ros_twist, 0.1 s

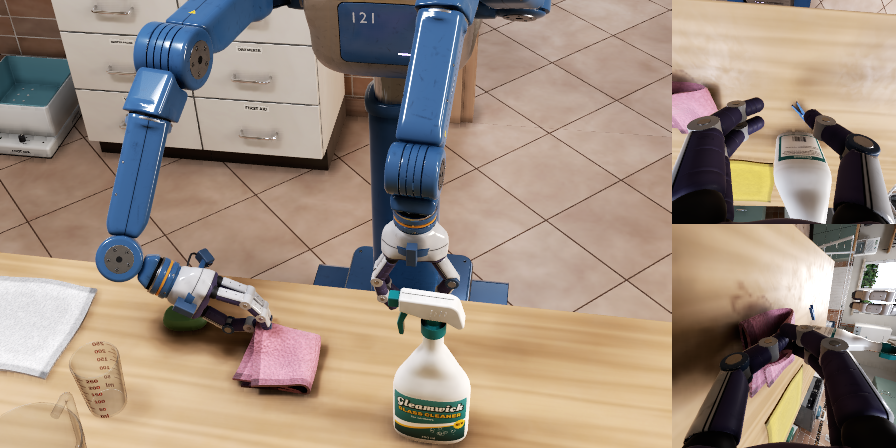R 643 -126 55, -3 87 -49, -2 49 87, 0, tips 0 -4 146, 12 3 146, -12 12 147. L 624 111 126, 0 0 -100, -1 100 0, 44, tips 0 31 145, 12 -30 147, -12 -30 147. Camera 1586 227 1113, -73 -17 -66, -19 98 -5

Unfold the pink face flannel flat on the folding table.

right_twist: {linear: {x: 0.001, y: 0.021, z: 0.027}, angular: {x: -0.19, y: -0.02, z: 0.01}}
right_gripper: {position: 0.000}
right_thumb: {thumb_x: 0.000, thumb_y: 0.000, thumb_z: 0.000}
right_index: {index_x: 0.000, index_y: 0.000, index_z: 0.000}
right_middle: {middle_x: 0.000, middle_y: 0.000, middle_z: 0.000}
left_twist: {linear: {x: -0.004, y: 0.017, z: -0.001}, angular: {x: -0.07, y: 0.04, z: 0.27}}
left_gripper: {position: 0.054}
left_thumb: {thumb_x: 0.000, thumb_y: 0.000, thumb_z: 0.000}
left_index: {index_x: 0.000, index_y: 0.000, index_z: 0.000}
left_middle: {middle_x: 0.000, middle_y: 0.000, middle_z: 0.000}
